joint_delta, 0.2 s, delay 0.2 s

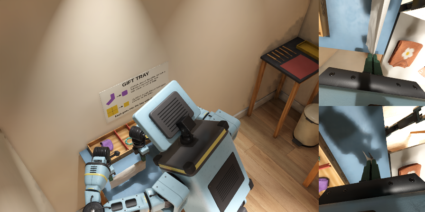R joints 123 1 -85 99 -78 91 27, 358 90 152, -15 5 -99, -94 30 16, 3. L joints 124 61 -86 117 101 -102 -50, 422 297 151, -15 5 -99, -94 31 15, 2. Torso joints 359. Base. Camera -331 758 1623, 43 -52 -73, -79 -61 -3

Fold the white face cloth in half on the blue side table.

R472625525684543496525503 L496425506596577515719502 T501 B500500500
